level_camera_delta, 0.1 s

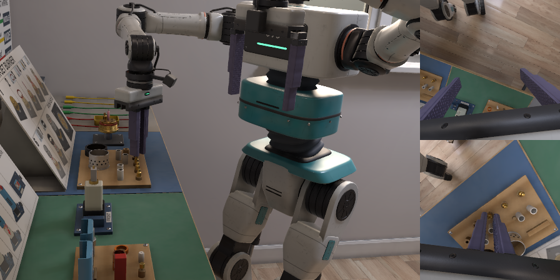R -153 419 1129, 0 100 0, -54 0 -84, 14. L 111 198 882, 0 100 0, 68 0 -73, 128. Base. Camera 1323, 2 32 95, 100 -8 0

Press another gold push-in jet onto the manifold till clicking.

R500511500 L500500500
